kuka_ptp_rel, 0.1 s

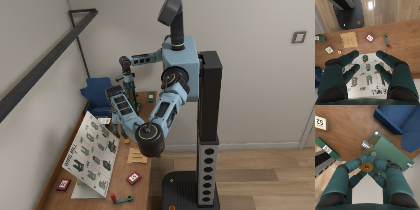R joints 4 54 -13 111 54 -96 81, 397 -348 1007, 0 0 -100, 55 -83 0, 0, tips 20 -6 129, 19 6 130, -19 8 131, -19 -9 131. L joints 60 74 -62 139 -96 95 143, 330 236 1140, -1 0 -100, 16 99 0, 37, tips 19 27 131, 19 -26 131, -19 -26 131, -19 26 131. Torso joints 888. Base. Camera 77 1053 1897, 8 -80 -59, -100 -3 -8

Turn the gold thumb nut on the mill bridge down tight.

R: PTP_REL {A1 -0.57, A2 -2.32, A3 1.84, A4 -0.01, A5 -1.92, A6 -1.60, A7 10.48}
R: GRIP(1.9)
L: GRIP(37.3)
